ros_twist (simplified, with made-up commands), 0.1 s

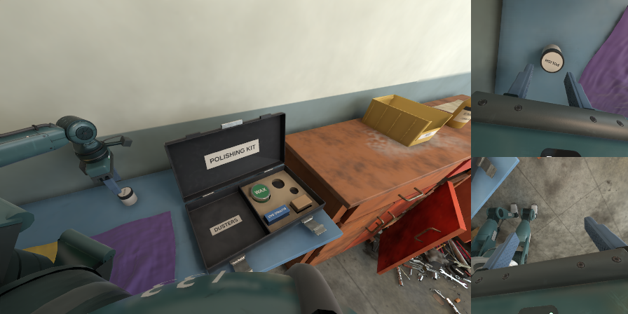R 333 -320 292, 0 0 -100, 26 -97 0, 110. L 312 523 96, 1 0 -100, -66 -75 0, 53. Base. Head 20 41. Camera 108 29 530, 71 26 -66, 35 -94 0

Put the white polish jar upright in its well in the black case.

right_twist: {linear: {x: 0.000, y: 0.000, z: 0.000}, angular: {x: 0.00, y: 0.00, z: 0.00}}
right_gripper: {position: 0.110}
left_twist: {linear: {x: 0.009, y: -0.024, z: -0.060}, angular: {x: -0.04, y: -0.01, z: 0.00}}
left_gripper: {position: 0.068}
cmd_vel: {linear: {x: 0.000, y: 0.000}, angular: {z: 0.00}}
head: {pan: 0.00, tilt: 0.00}
